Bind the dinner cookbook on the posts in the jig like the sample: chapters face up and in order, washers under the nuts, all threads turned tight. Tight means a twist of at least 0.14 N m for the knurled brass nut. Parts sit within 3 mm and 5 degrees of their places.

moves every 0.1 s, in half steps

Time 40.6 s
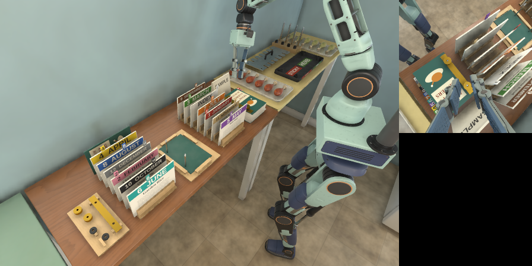C545 R551632490492590457409477467023e601528455

R481508502481532497500
R482510504482532495500
R482508504482532495500
R481508502481530497500
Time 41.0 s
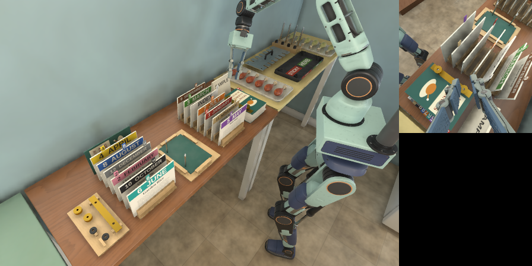C545 R547634491484584448403477492023e599533461

R481508502481532497500
R482508504482532495500
R482510504482532495500
R482508504483532498500
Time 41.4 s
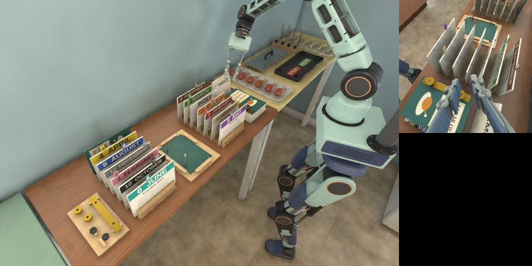C545 R543636491473577442404481519023e598536465

R483508502481532497500
R483508502482532495500
R480508503482532495500
R481508502481532497500
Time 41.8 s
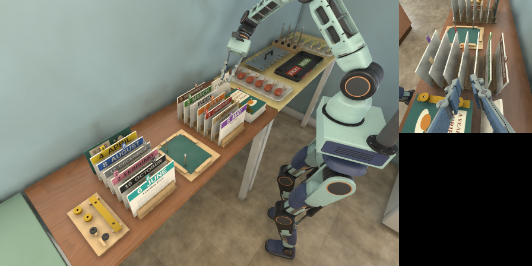C545 R539637492461570440411488543023e598539469

R483508502481532497500
R485506503484532496500
R486506502484530496500
R488504501486524497500
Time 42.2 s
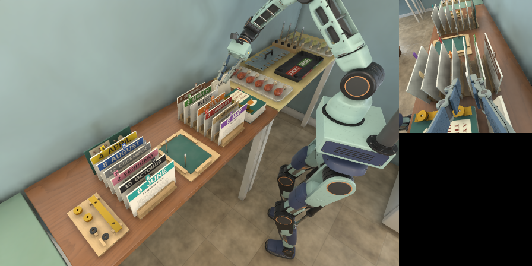C545 R536639492450563441423497563023e599540471

R493504501490516497500
R496502500496510500500
R496502498
hold
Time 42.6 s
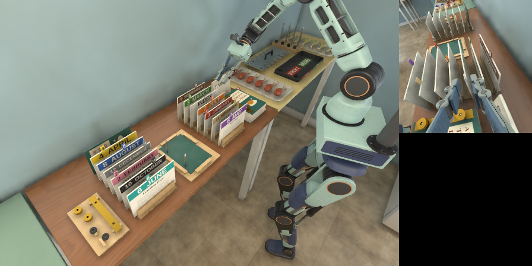C545 R535639492446561442427500568023e599540471

hold
hold
R497506496
R493516492
R488528485
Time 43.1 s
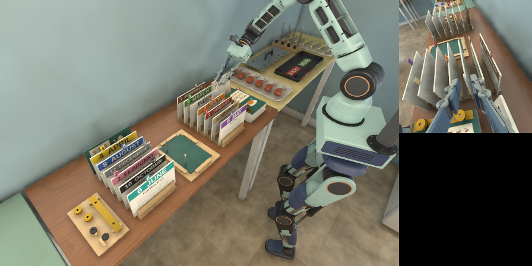C545 R534641491446562442427499568023e598540471

R485534481
R483536480e478516495
R483534480501500498500e478516495
R487530482
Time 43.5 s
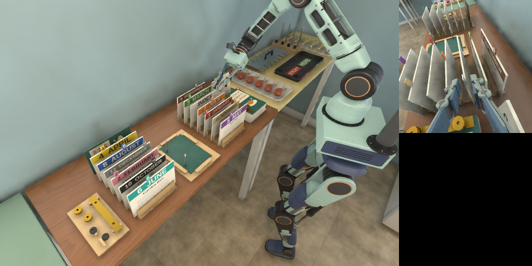C545 R531648487447562442427500568023e594544471

R490520488
R496510495
hold
hold
